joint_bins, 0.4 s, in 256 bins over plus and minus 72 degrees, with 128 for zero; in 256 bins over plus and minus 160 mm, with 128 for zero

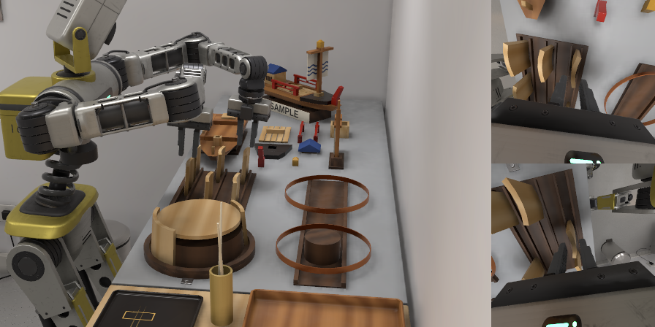R joints 99 -13 -93 88 -75 85 8, 276 151 125, -9 -1 -100, -99 -4 9, 25. L joints 97 55 -94 105 98 -95 137, 415 251 125, -10 1 -99, 99 -6 -10, 25. Torso joints 433. Base. Camera 705 -1605 811, -14 92 -37, 99 15 -1

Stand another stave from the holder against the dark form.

127 124 128 123 128 128 128 57 127 131 128 128 128 129 132 57 128 128 128 128
